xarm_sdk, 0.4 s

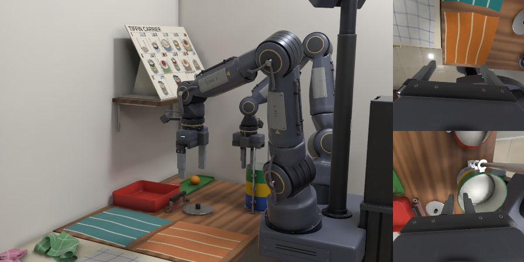R 349 -211 156, 0 0 -100, -100 1 0, 22. L 339 236 247, 0 0 -100, 0 -100 0, 110. Base. Camera -339 1480 625, 46 -87 -18, -88 -47 1
right.set_servo_cartesian([348.7, -211.0, 155.9, 179.9, 0.0, -90.3])
right.set_gripper_position(174)
left.set_servo_cartesian([339.2, 235.9, 246.9, 179.9, 0.0, 0.0])
left.set_gripper_position(850)
base.move(0.0, 0.0, 0.0)

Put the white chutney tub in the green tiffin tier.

right.set_servo_cartesian([382.2, -211.1, 187.8, 180.0, 0.0, -93.1])
right.set_gripper_position(250)
left.set_servo_cartesian([338.7, 235.8, 247.2, 179.9, 0.0, 0.0])
base.move(0.0, 0.1, 0.0)
